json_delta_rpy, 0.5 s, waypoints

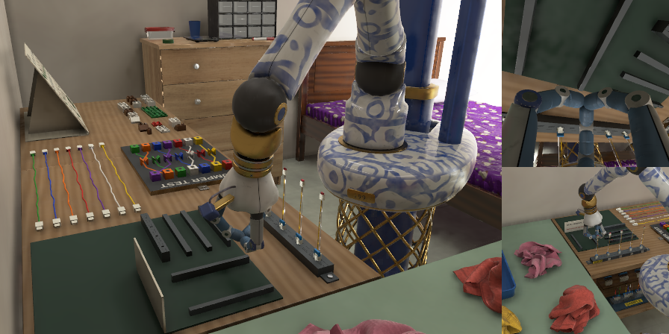R 526 -61 49, -15 -20 -97, -58 -78 25, 2, tips 0 -10 133, 5 3 132, -8 6 134. Camera 1073 298 430, -79 -50 -36, -54 84 1

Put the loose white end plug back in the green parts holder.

{"arm": {"position": {"x": -4.9, "y": -44.9, "z": 1.5}, "rotation": {"roll": -26.3, "pitch": -7.5, "yaw": -21.3}, "grip": 0.00, "thumb": {"thumb_x": 0.0, "thumb_y": 3.4, "thumb_z": -1.9}, "index": {"index_x": -1.3, "index_y": -0.4, "index_z": -0.7}, "middle": {"middle_x": 3.4, "middle_y": -4.6, "middle_z": -3.0}}}
